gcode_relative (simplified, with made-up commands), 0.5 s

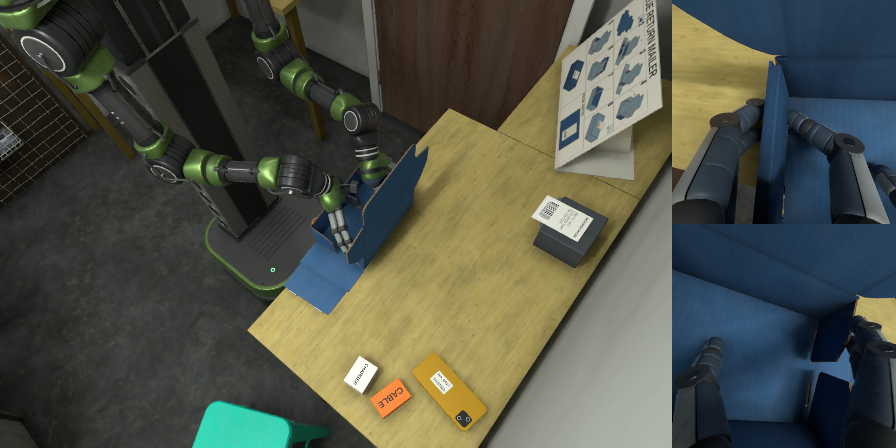R 574 -21 867, 67 -7 -74, 32 -87 38, 126, tips 0 -75 145, 12 74 146, -12 74 147. L 592 143 843, 60 19 -78, 8 -98 -18, 3, tips 0 9 142, 12 -11 148, -12 -10 143. Base. Camera 1025 -411 1913, -42 30 -86, 75 64 -14

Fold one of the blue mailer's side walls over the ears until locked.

T2 G91 G1 X-0.2 Y2.1 Z1.7 A-6.8 B-0.6 C0.2 S0.0
T2 M100 (thumb) 0.0 2.0 0.5
T2 M100 (index) 0.0 -3.8 3.1
T2 M100 (middle) 0.0 -1.8 0.8
